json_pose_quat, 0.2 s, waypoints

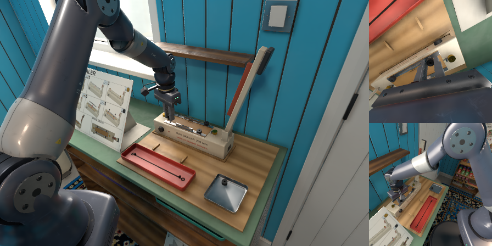R 547 -214 117, 0 0 -100, 73 69 0, 19. Base. Camera -168 -311 600, 81 4 -59, 1 -100 -6
{"arm": {"position": [0.547, -0.214, 0.117], "rotation": [0.001, -0.396, -0.918, -0.002], "gripper": 0.019}, "base": [0.000, 0.000, 0.000]}

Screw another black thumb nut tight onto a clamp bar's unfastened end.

{"arm": {"position": [0.545, -0.214, 0.117], "rotation": [0.001, -0.396, -0.918, -0.001], "gripper": 0.015}}
